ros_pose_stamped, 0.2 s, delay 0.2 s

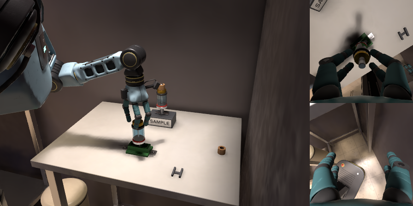R 280 -193 818, 49 38 -78, 46 -88 -14, 112, tips 19 -66 131, 19 66 131, -19 66 131, -19 -66 131. L 362 185 986, 0 -1 -100, 14 -99 1, 38, tips 19 27 131, 19 -27 131, -19 -27 131, -19 27 131. Base. Camera 139 -546 1401, 34 84 -42, 93 -38 -2
right_pose: {position: {x: 0.2803, y: -0.1928, z: 0.8176}, orientation: {x: -0.921, y: -0.204, z: -0.300, w: 0.142}}
right_gripper: {position: 0.1117}
right_thumb: {thumb_x: 0.0186, thumb_y: -0.0658, thumb_z: 0.1312}
right_index: {index_x: 0.0186, index_y: 0.0657, index_z: 0.1312}
right_middle: {middle_x: -0.0186, middle_y: 0.0657, middle_z: 0.1312}
right_ring: {ring_x: -0.0186, ring_y: -0.0657, ring_z: 0.1312}
left_pose: {position: {x: 0.3623, y: 0.1848, z: 0.9863}, orientation: {x: 0.997, y: 0.072, z: -0.003, w: 0.005}}
left_gripper: {position: 0.0379}
left_thumb: {thumb_x: 0.0186, thumb_y: 0.0267, thumb_z: 0.1308}
left_index: {index_x: 0.0186, index_y: -0.0275, index_z: 0.1309}
left_middle: {middle_x: -0.0186, middle_y: -0.0266, middle_z: 0.1307}
left_ring: {ring_x: -0.0186, ring_y: 0.0273, ring_z: 0.1312}
base: {forward: 0.0000, left: 0.0000, turn_left: 0.000}

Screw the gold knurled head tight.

right_pose: {position: {x: 0.2805, y: -0.1928, z: 0.8176}, orientation: {x: -0.921, y: -0.204, z: -0.300, w: 0.142}}
left_pose: {position: {x: 0.3614, y: 0.1842, z: 0.9859}, orientation: {x: 0.912, y: 0.410, z: -0.001, w: 0.001}}
left_gripper: {position: 0.0140}
left_thumb: {thumb_x: 0.0186, thumb_y: 0.0147, thumb_z: 0.1308}
left_index: {index_x: 0.0186, index_y: -0.0155, index_z: 0.1309}
left_middle: {middle_x: -0.0186, middle_y: -0.0156, middle_z: 0.1307}
left_ring: {ring_x: -0.0186, ring_y: 0.0153, ring_z: 0.1312}
base: {forward: 0.0001, left: -0.0001, turn_left: 0.000}
